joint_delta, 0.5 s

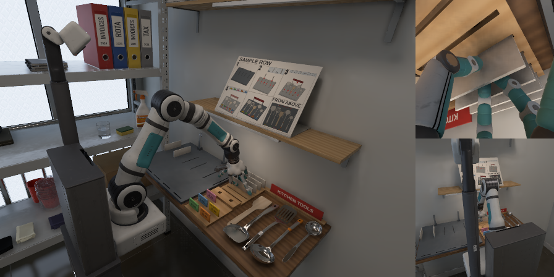R joints 6 23 108 -7 30 1, 642 -71 39, 32 -9 -94, 95 0 32, 19, tips 0 -18 146, 113 -36 129, 10 14 147, -10 14 147, -108 -35 133. Torso joints 609. Base. Camera -200 -707 748, 62 67 -41, 75 -66 6

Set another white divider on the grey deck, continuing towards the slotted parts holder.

R500501501500497500489t500505500i500500500m496495500r504496500l496499496 B500500500
